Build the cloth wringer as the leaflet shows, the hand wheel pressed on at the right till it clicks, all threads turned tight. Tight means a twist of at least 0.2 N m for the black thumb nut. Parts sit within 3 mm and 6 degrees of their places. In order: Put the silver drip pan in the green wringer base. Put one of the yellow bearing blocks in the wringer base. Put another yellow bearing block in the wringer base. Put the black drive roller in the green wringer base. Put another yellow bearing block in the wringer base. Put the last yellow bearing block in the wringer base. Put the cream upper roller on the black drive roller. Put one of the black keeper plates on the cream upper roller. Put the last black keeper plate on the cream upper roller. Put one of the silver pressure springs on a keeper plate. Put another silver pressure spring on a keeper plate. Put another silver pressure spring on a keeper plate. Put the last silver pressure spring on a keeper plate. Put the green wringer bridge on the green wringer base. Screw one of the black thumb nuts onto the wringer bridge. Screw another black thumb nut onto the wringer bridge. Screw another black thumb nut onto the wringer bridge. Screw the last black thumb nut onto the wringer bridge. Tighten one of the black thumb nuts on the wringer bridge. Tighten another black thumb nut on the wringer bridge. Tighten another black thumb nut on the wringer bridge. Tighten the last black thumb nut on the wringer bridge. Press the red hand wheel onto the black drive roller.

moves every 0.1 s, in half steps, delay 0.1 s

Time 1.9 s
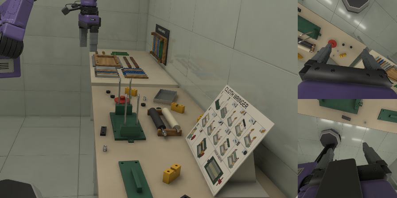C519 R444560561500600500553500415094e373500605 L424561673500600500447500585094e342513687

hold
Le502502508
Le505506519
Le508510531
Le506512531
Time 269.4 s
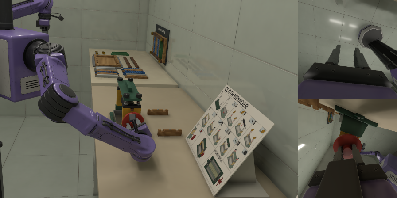C519 R494630545481501598415550483030e441582463 L360581691500600500523500403043e286557665

L500500500
L502500500
hold
hold
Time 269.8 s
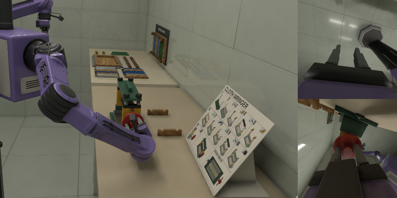C519 R494630545481501598415550483044e441582463 L360581691500600500523500403043e286557665

hold
hold
R501500487
R504498474
R510494452
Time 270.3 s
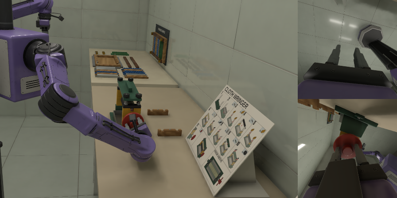C519 R494630545481501598415550483044e441582463 L361581691500600500523500403043e286557665

R513488437
R514474434
R510462444
R507448463
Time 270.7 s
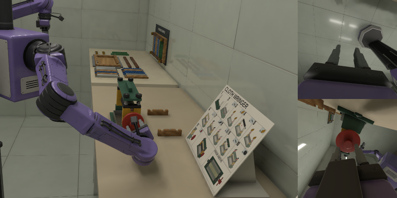C519 R496628536481501598415550483044e440581463 L361581691500600500523500403043e286557665

R503444479
R502452491
R499466496
R500480500
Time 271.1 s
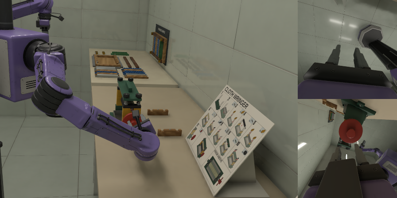C519 R497619531481501598415550483044e437576461 L361581691500600500523500403043e286557665

R500490500 L500500500
hold
hold
hold
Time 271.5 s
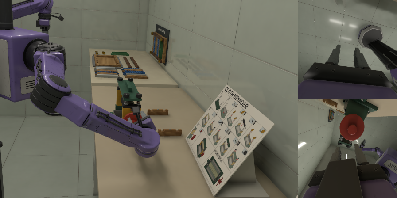C519 R497617531481501598415550483044e436575461 L361581691500600500523500403043e286557665

hold
hold
hold
hold
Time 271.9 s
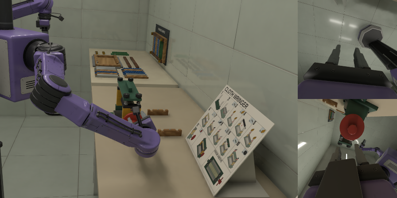C519 R497617530481501598415550483044e436575461 L361581691500600500523500403043e286557665

hold
hold
hold
hold
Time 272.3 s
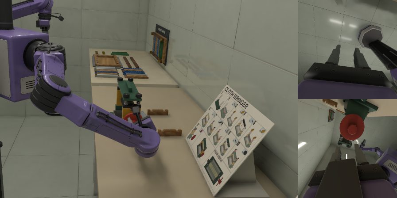C519 R497617530481501598415550483044e436575461 L361581691500600500523500403043e286557665

done
